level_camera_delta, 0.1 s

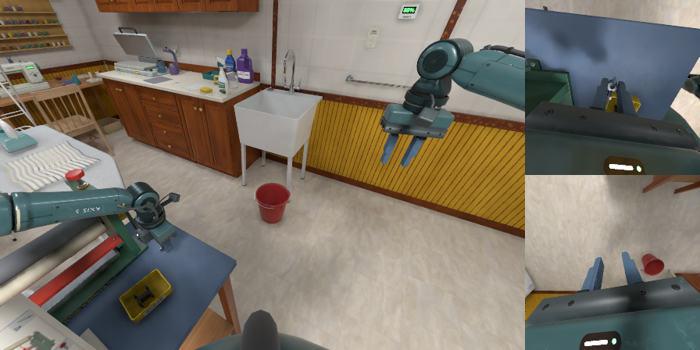R 316 272 405, -1 100 0, -97 -1 26, 34. L -297 561 360, -1 100 0, 80 1 -60, 17. Base. Camera 625, 0 62 79, 100 0 0

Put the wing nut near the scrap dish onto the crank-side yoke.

R500500500 L494449501500469500493
